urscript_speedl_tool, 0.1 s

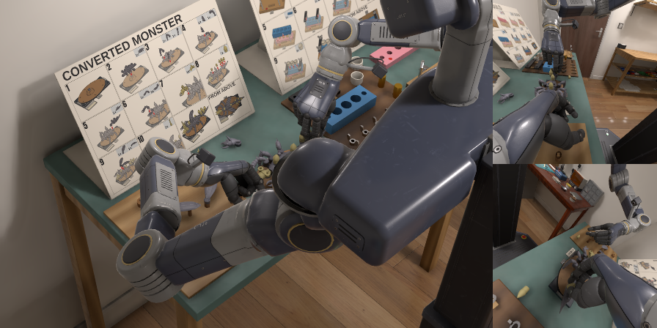R 173 1268 1269, -1 100 -1, -57 -1 -82, 0, tips 16 40 123, 23 58 126, 5 51 123, -10 42 56, -22 42 51. L 38 1265 1063, 58 70 -41, -57 0 -82, 13, tips 15 -27 125, 15 -67 126, 7 -44 74, -10 -40 66, -21 -39 60. Base. Camera 1345, 1 73 68, 100 -1 0

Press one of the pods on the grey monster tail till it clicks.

speedl(in_tool([0.002, 0.005, 0.016, 0.00, 0.00, 0.00]), a=5) # right
rq_move(255) # right
set_thumb([0.002, 0.010, -0.004]) # right
set_index([0.000, 0.000, 0.000]) # right
set_middle([-0.002, -0.012, -0.006]) # right
set_ring([0.000, 0.000, 0.000]) # right
set_little([0.000, 0.000, 0.000]) # right
speedl(in_tool([0.000, 0.000, 0.000, 0.00, 0.00, 0.00]), a=5) # left
rq_move(219) # left
set_thumb([0.000, 0.000, 0.000]) # left
set_index([0.000, 0.000, 0.000]) # left
set_middle([0.000, 0.000, 0.000]) # left
set_ring([0.000, 0.000, 0.000]) # left
set_little([0.000, 0.000, 0.000]) # left
set_base([0.000, 0.000, 0.00])
